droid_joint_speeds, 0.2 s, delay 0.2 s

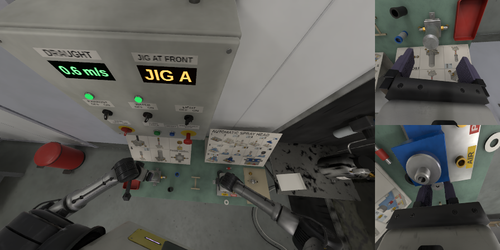R joints 30 37 -89 95 35 -62 -31, 306 -179 50, 1 1 -100, -98 -21 -1, 28. L joints -25 40 -18 141 26 -99 41, 195 264 245, 0 0 -100, 0 100 0, 94. Torso joints 517. Base. Camera 218 20 939, 41 14 -90, 32 -95 0

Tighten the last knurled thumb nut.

[0.39, -0.06, -0.55, -0.01, 0.13, 0.22, -1.67, 0.70, 0.01, 0.00, 0.00, 0.00, 0.00, 0.00, 0.00, 0.00, 0.000, 0.000, 0.000, 0.00]
